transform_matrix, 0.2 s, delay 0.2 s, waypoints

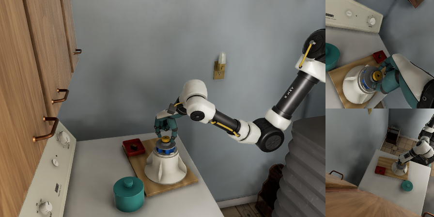R 480 -340 165, 1 -1 -100, 61 -80 1, 27, tips 15 18 124, 15 75 126, 6 43 73, -10 41 64, -22 40 58. Base. Camera 693 428 634, -23 -88 -40, -97 26 0
matrix: 0.795 0.606 0.014 0.480 0.606 -0.795 -0.006 -0.340 0.007 0.013 -1.000 0.165; gripper: 0.027; thumb: 0.015 0.018 0.124; index: 0.015 0.075 0.126; middle: 0.006 0.043 0.073; ring: -0.010 0.041 0.064; little: -0.022 0.040 0.058
base: 0.000 0.000 0.000

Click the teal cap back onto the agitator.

matrix: 0.795 0.606 0.014 0.480 0.606 -0.795 -0.006 -0.340 0.007 0.013 -1.000 0.182; gripper: 0.026; ring: -0.010 0.041 0.066
base: 0.000 -0.001 0.001
